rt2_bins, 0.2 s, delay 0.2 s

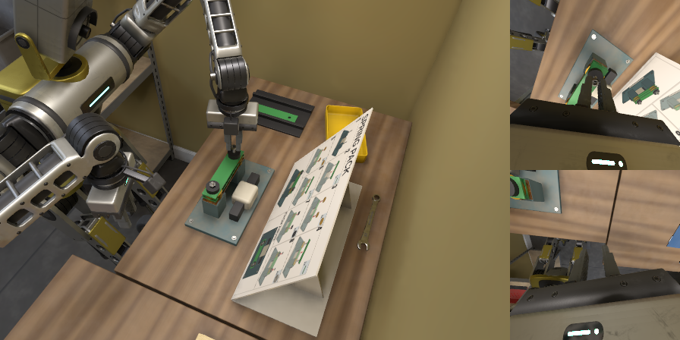R 329 -233 196, 0 0 -100, 30 -95 0, 25. L 422 61 137, 0 0 -100, 95 30 0, 12. Base. Camera 686 -518 823, -21 59 -78, 93 36 2

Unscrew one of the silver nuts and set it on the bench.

0 128 128 128 128 128 127 196 128 129 129 128 128 128 254 128 128 128
